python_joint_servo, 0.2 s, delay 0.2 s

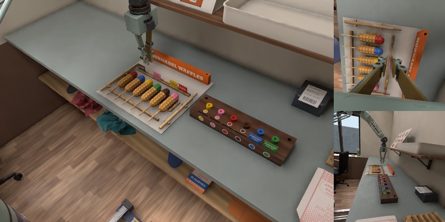R joints -12 53 81 -1 46 -78, 926 183 901, 0 -1 -100, 100 0 0, 15. Torso joints 154. Camera 252 -576 1622, 48 47 -74, 65 -76 -7
arm.servo_j([-0.206, 0.930, 1.411, -0.014, 0.805, -1.359])
arm.gripper.move(0.015)
torso.move(0.154)

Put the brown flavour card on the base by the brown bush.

arm.servo_j([-0.263, 0.975, 1.359, 0.001, 0.806, -1.312])
